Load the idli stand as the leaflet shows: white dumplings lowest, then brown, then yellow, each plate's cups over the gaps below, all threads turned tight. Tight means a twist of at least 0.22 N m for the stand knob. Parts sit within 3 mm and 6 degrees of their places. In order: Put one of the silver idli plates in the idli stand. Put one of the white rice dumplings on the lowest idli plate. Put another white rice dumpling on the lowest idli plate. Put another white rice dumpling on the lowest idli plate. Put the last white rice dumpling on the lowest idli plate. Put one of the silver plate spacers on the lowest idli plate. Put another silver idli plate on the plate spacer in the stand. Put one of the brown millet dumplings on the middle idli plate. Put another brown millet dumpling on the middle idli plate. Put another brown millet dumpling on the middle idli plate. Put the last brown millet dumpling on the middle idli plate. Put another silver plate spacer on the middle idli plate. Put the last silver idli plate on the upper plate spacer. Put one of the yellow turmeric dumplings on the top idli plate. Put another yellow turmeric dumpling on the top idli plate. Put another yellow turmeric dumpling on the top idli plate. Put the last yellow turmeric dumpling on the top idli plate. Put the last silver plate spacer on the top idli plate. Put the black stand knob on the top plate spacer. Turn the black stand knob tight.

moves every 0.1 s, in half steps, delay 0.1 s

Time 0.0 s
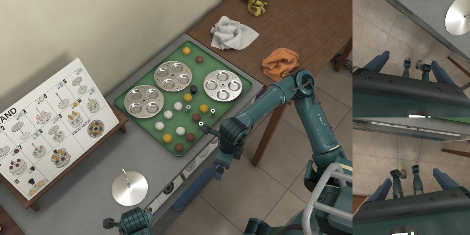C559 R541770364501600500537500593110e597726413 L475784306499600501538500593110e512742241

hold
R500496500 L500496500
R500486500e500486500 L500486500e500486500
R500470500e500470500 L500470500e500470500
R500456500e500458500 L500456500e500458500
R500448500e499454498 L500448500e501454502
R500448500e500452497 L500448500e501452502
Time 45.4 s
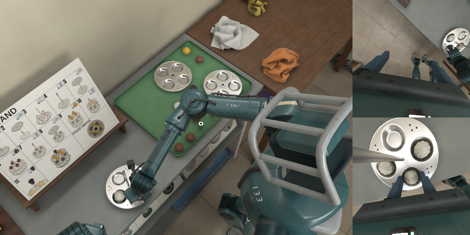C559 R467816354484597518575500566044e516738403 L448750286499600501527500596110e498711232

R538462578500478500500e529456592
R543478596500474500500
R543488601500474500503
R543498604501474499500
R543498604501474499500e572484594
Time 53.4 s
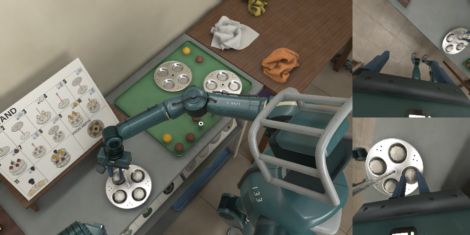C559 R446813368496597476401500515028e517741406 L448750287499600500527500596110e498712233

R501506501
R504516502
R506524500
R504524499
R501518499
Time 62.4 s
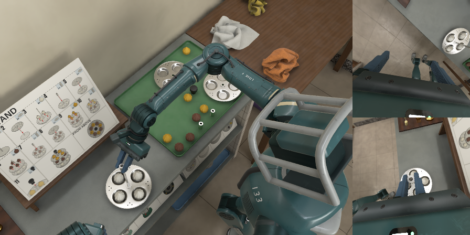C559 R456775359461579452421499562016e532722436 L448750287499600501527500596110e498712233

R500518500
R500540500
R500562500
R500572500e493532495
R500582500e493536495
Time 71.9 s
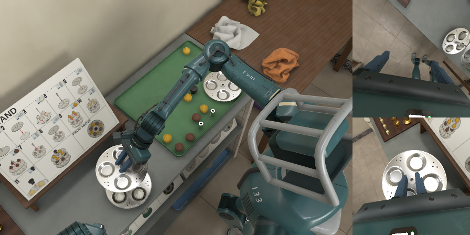C559 R455773360447578467447500585020e532716434 L448750287499600500527500596110e498712233

hold
R503504500
R504508502
R504508502
R500506500
R500506500
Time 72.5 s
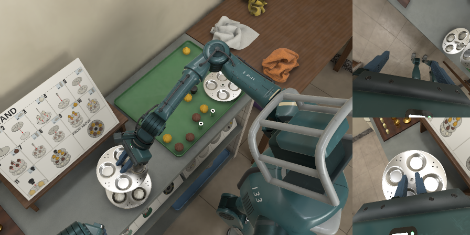C559 R455774360447578467447500585020e532717434 L448750287499600501527500596110e498712233

R500508500
hold
hold
hold
hold
R500516500
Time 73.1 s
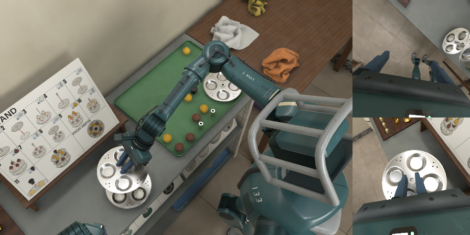C559 R455776360447578467447500585020e532717434 L448750287499600501527500596110e498712233

R500536500
R500560500
R499572501e490534495
R500580500e488534489
R500578500e492540494
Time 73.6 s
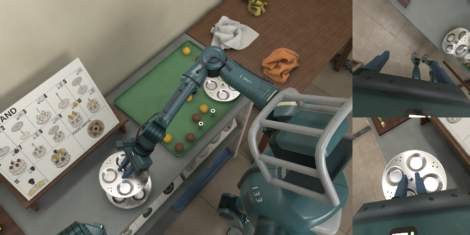C559 R455789360447578467447500585020e531723434 L448750287499600500527500596110e498711233

R501570501e492544494
R501556501e495530494
R500540500e495520494
R499524501501500499512e499514496
R499510501
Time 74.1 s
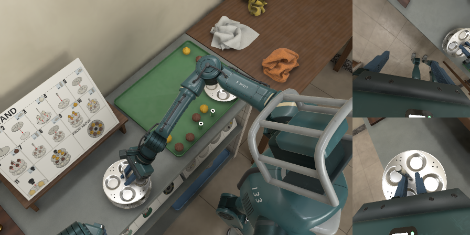C559 R455804360447578467447500585020e529732432 L448750287499600501527500596110e498712233

hold
hold
hold
hold
hold
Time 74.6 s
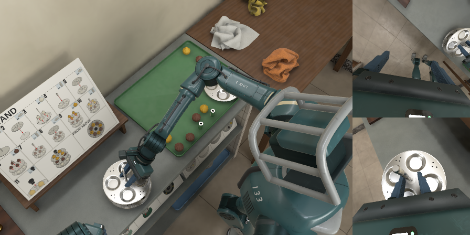C559 R455804360447579468447500585032e529733432 L448750287499600500527500596110e498711232

hold
R523486514
R547470531501498499500
R565462554503494497500
R576470569503490494503
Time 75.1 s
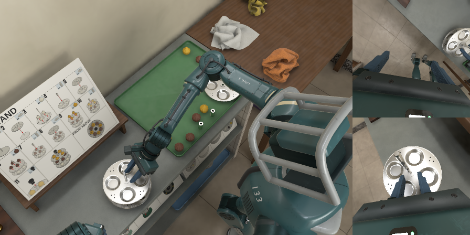C559 R461800364448579468446499584032e532731436 L448750287499600501527500596110e498711232

R581484581505486490500e579464566
R578496586506482489503e578468556
R576504590508480488500e581478551
R576510593511480488500e587488548
R577514595511480488500e590498543
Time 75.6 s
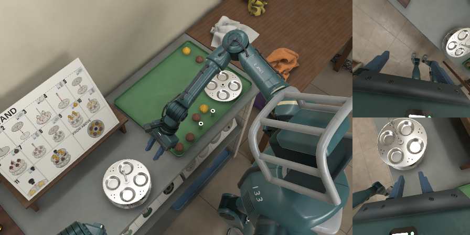C559 R479798384458584466437500577038e551723452 L448750287499600501527500596110e498711232

R576512593511480488505e590502537
R576512593511480488500e585504529
R574512595512480489500
R574512595512482489500
R576512596512482489504
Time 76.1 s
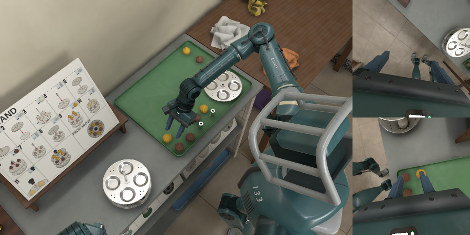C559 R500801410473591468423500564043e574724461 L448750287499600501527500596110e498711232

R576512596512480489500
R574512595513480491500
R570516593513480491500
R565524584513482491503
R548536559510486493500
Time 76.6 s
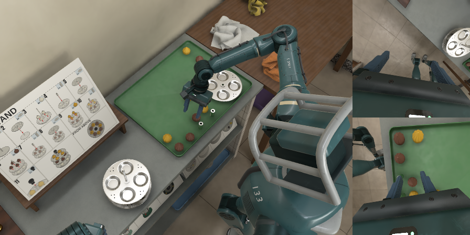C559 R517804432484595474414500551047e595728463 L448750287499600501527500596110e498711232

R528542531507492496500
R512530513
R504510504501498499500
hold
hold
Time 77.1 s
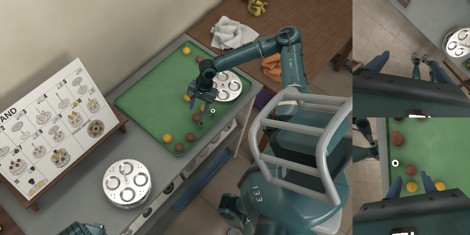C559 R524811441489597478411500545050e599730463 L448750287499600501527500596110e498711232

hold
hold
R495522491500500500497
R491544484
R492550485500500500497
R495540491
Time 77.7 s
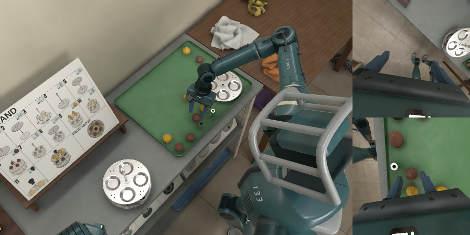C559 R523815439489597478411500545047e596730463 L448750287499600501527500596110e498711232

R499524496
hold
hold
R500500500500500500497
hold
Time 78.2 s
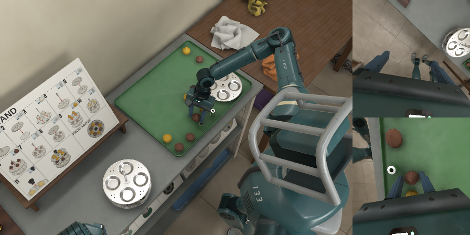C559 R522821438489597478411500545041e593731463 L448750287499600501527500596110e498711233

R500500500500500500497
hold
R500500500500500500497
hold
hold
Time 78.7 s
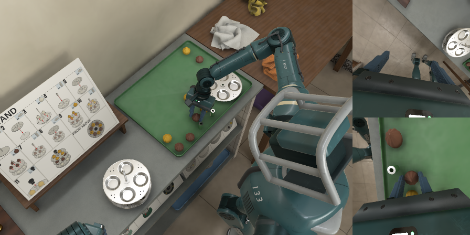C559 R522821438489597478411500545036e593731463 L448750287499600501527500596110e498711233

R500500500500500500497
hold
hold
hold
R500472500500500500497
R497446497500500500496
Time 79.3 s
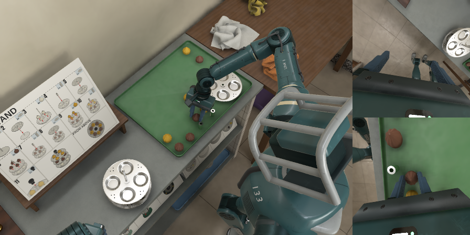C559 R522820438489597478411500545032e593731463 L448750287499600501527500596110e498711233

R487428479500500500509
R474428456500502500497
R457444434e453480499
R448466418
R442478409500500500496
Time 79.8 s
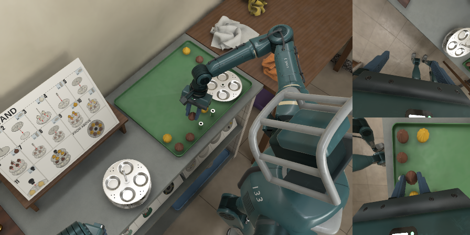C559 R516804428488597478411500546030e591728463 L448750287499600500527500596110e498711233

R441480408499500499509
R442478409499502499497
R444478411499502501509e406476474
R444478411
R442478409
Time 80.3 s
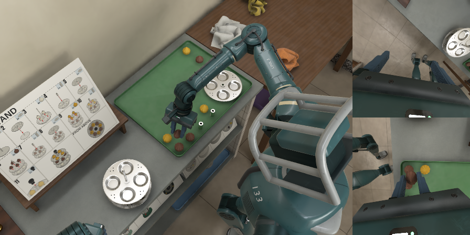C559 R501799404489597478411500546029e567723459 L448750287499600500527500596110e498711233

R442480409500502500500
R444480411
R444478411e417488443
R444480411e423484438
R442490418499502501500
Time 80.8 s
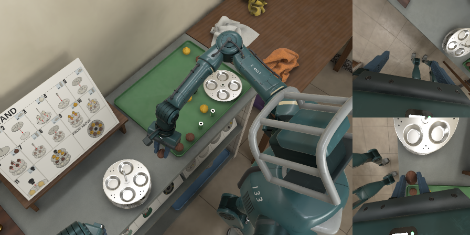C559 R487794381489597479412500547029e544719447 L448750287499600500527500596110e498711233

R444502429
R448516445
R451528458
R455532468
R463528477
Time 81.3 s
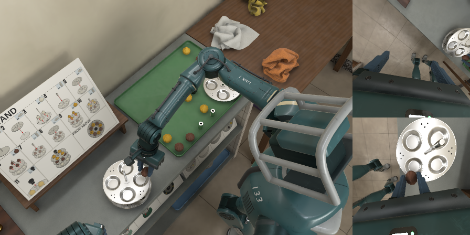C559 R473797365488597479412500548029e529721431 L448750287499600500527500596110e498711233

R478516488500500500500
hold
R500500500
hold
hold
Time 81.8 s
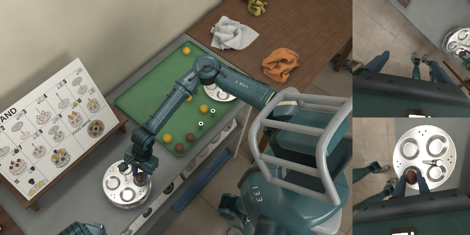C559 R469800362488597479412500548029e525724426 L448750287499600500527500596110e498711233

hold
R499510499
R499522499e496508496
R499524499e496506493
R499520499
R500512500
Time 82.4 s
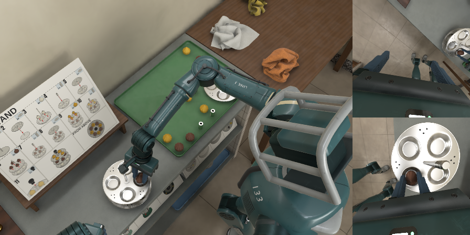C559 R469804362488597479412500548029e525725426 L448751286499600500527500596110e498711232

hold
hold
hold
R500500500500500500515
R500500500
hold
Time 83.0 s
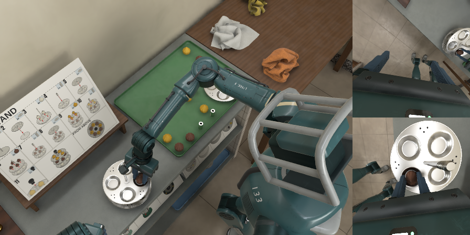C559 R469805362488597479412500548032e525726425 L448750287499600500527500596110e498712233

hold
hold
hold
hold
hold
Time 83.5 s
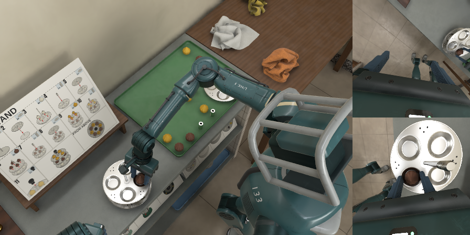C559 R469805362488597479412500548044e525726425 L448750287499600501527500596110e498712233

hold
R510484518
R524468535500502500500
R541462557501504499500
R554470569503506497500
